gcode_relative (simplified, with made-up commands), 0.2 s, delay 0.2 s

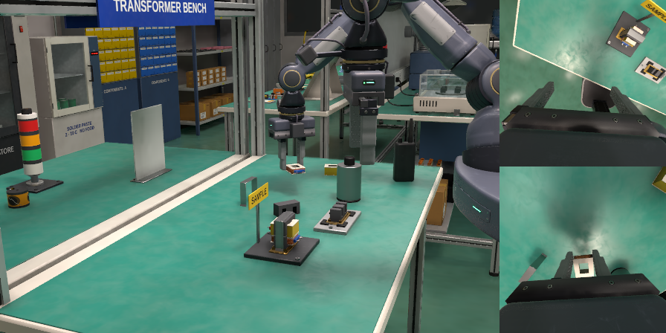R 532 -288 75, 0 -1 -100, -93 -36 0, 37. L 438 264 238, 0 0 -100, 0 -100 0, 110. Base. Camera 569 1131 429, 5 -97 -24, -100 -4 -2

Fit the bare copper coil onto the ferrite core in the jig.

T1 G91 G1 X-11.1 Y33.6 Z5.4 A-0.1 B-0.2 C7.5 S29.0
T2 G91 G1 X0.0 Y0.3 Z-0.1
